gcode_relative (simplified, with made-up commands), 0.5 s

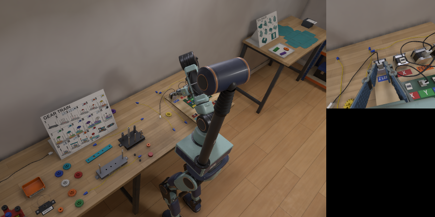R 517 -263 86, 70 2 -71, 2 -100 -1, 26. Base. Camera -438 882 1384, 48 -52 -71, -66 -75 9

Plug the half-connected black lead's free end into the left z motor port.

G91 G1 X-37.2 Y-1.2 Z23.3 A0.0 B0.0 C0.0 S32.0
